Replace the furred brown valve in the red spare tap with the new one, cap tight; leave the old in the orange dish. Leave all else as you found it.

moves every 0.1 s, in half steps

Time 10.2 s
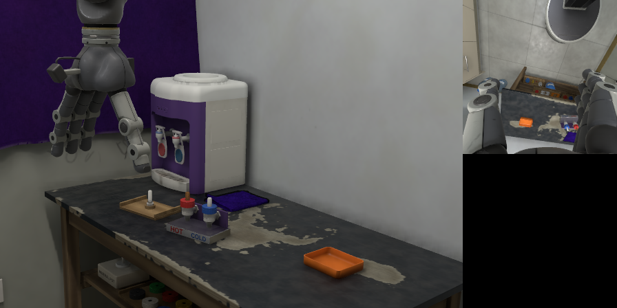C513 R448557504500600500423500564152t500408676i530590678m500590678r470590678e358452484

hold
B503500500
B510500500
B520500500
B530500500
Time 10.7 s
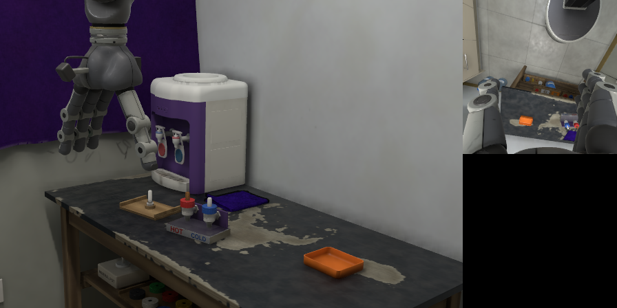C513 R451557509500600500423500564152t500408676i530590678m500590678r470590678e360452488

B539500500
B547500500
B554500500
B559500500
B563500500
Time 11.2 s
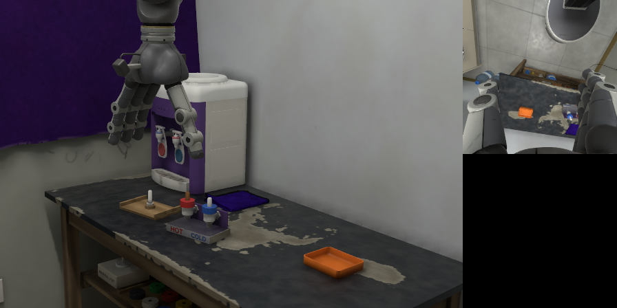C513 R468557529500600500423500564152t500408676i530590678m500590678r470590678e378452509

B565500500
B566500500
B565500500
B562500500
B558500500
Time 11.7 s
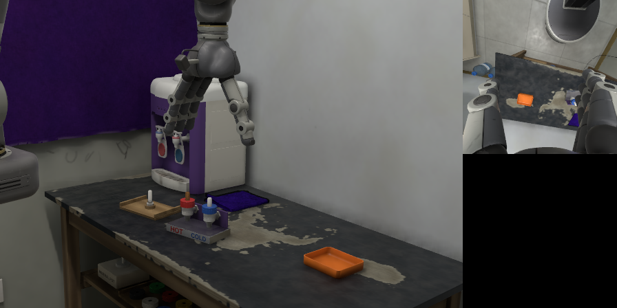C513 R493557559500600500423500564152t500408676i530590678m500590678r470590678e401452537

B553500500
B546500500
B538500500
B529500500
B520500500
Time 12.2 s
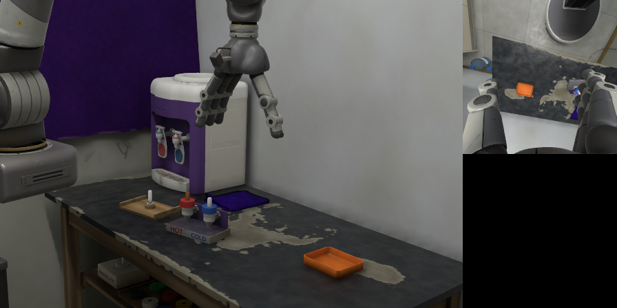C513 R507557575500600500423500564152t500408676i530590678m500590678r470590678e417452555

B510500500
hold
hold
hold
hold
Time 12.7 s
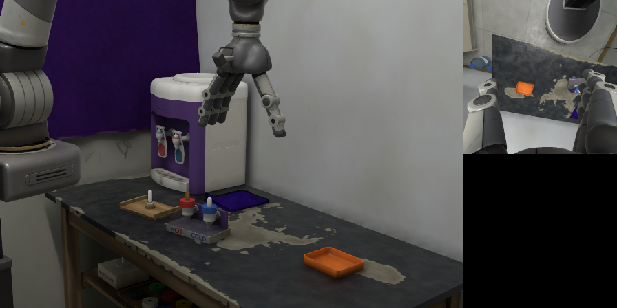C513 R508557577500600500423500564152t500408676i530590678m500590678r470590678e418452557

hold
hold
hold
Ri500507497r500507497
Ri500517491r500517491
Ri500523487r500523487
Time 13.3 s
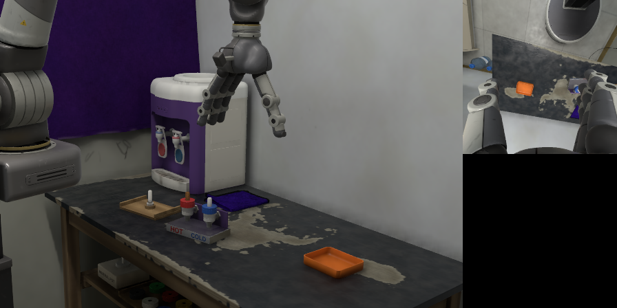C513 R508557577500600500423500564152t500408676i530593677m500590678r470593677e418452557

Ri500522486r500522486
Ri500516489r500516489
Ri500511492r500511492
Ri500507495r500507495
Ri500505496r500505496
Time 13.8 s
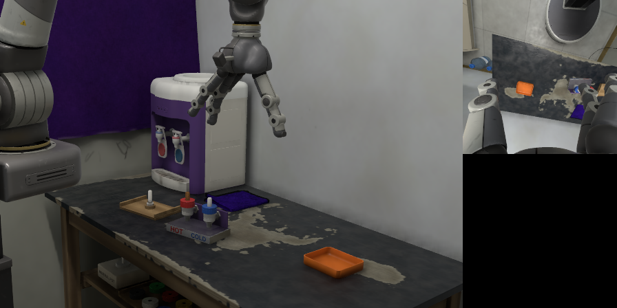C513 R508557577500600500423500564152t500407676i530622659m500590678r470622659e418452557

R499502504500502500500t500505500m500495500
R494510513500508500500t500512500m500488500
R489518527500516500500
R482528543500524500500t500510499m500490499
R479534553500530500500t500508499m500490499
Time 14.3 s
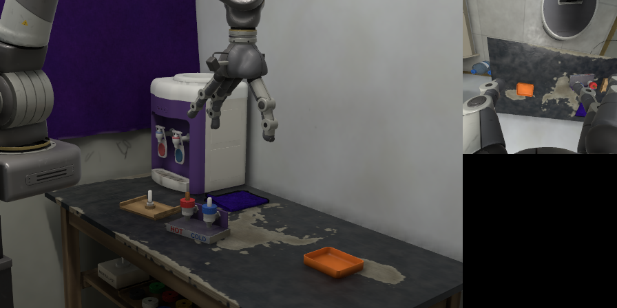C513 R506561583500600500432500573134t500419676i530624657m500577678r470624657e419452558

R476538556500532500500t500507500m500489500
R475538558500532500500t500507500m500488500
R476538559500532500500t500507500m500487500
R476538559501532499500t500507500m500488500
R477538558501532499500t500508500m500488500
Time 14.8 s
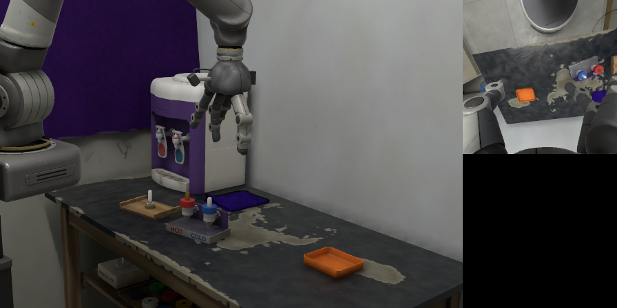C513 R500570597500600499455501589109t500429676i530624657m500561678r470624657e422453562

R476538556501532501500t500508499m500488500
R476538556501532501500t500509500m500488500
R477538558501534499500t500509500m500488500
R475538558501534499500t500510500m500488500
R475538558501532499500t500510500m500495500
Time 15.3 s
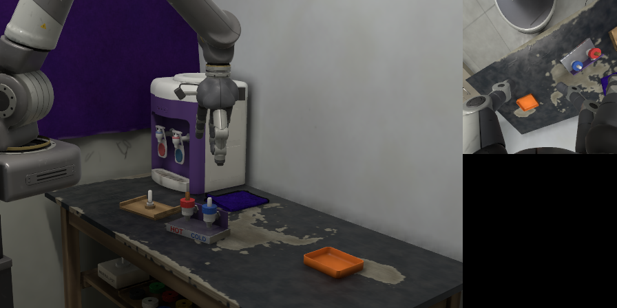C513 R493581613500600500486500599080t500440676i530624657m500543678r470624657e429455568

R477536558500532500500t500510500m500495500
R476538556500532500500t500511500m500497500
R476538559501532499500t500512500
R475538558503532500500t500512500e528516528
R476536556503532500500t500503500i500499501m500493499r500499501e528518531
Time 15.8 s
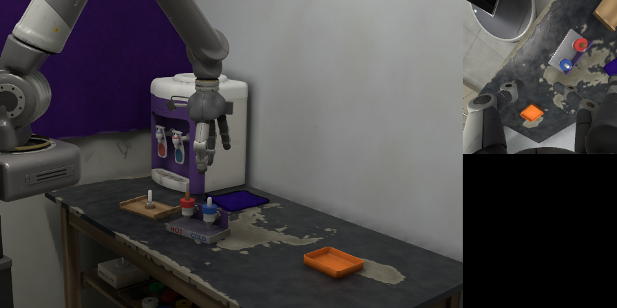C513 R486593632500600500521500598057t500456676i530624657m500537678r470624657e437459576

R479538556500534500500t500512497i500494505m500478494r500494505e525518538
R477538558500534500500t500504499i500501500m500496499r500500501
R476538559501532499500t500503500m500507501r500502499
R475538558501532499500m500513503
R476536556501532499500t500499501
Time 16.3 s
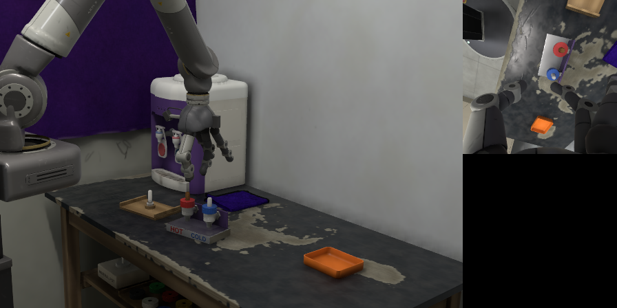C513 R480604648500600500551500586048t500462675i530624657m500533677r470625657e443465589

R476538556500532500500
R476538556500532500500
R479534553501530499500r500502498
R481528545501526499500
R486522533501518499500
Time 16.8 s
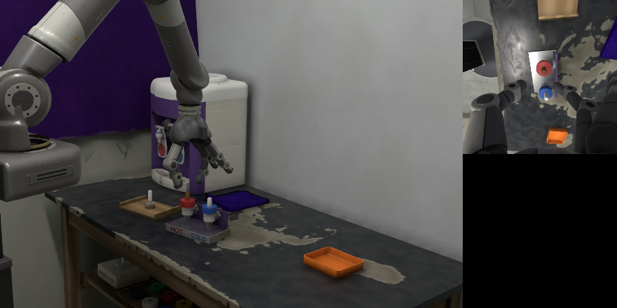C513 R473614663500600499574501567051t500462676i530625657m500536678r470623659e445472603

R491514522501512499500
R496506510
hold
R500500500501500501500
hold
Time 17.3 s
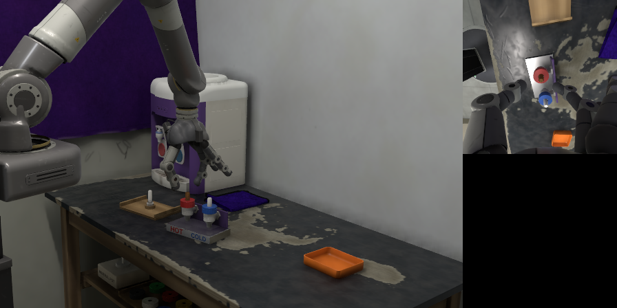C513 R472616666500600500578500563051t500462676i530625657m500536678r470623659e445473606

hold
R500510500500514500500
R503522500500526500500
R504528501500530500500
R503530500500532500500
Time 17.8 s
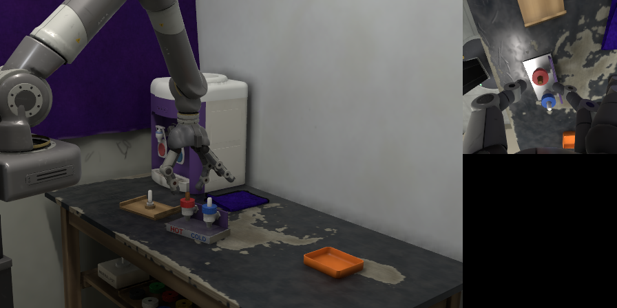C513 R473620666500600500587500549051t500462676i530625657m500536678r470623659e445475609

R503532500500532500500
R501530501500532500500
R501528501501532499500e504514517
R501524499501532499500e501512514
R500516500500530500500e498508514
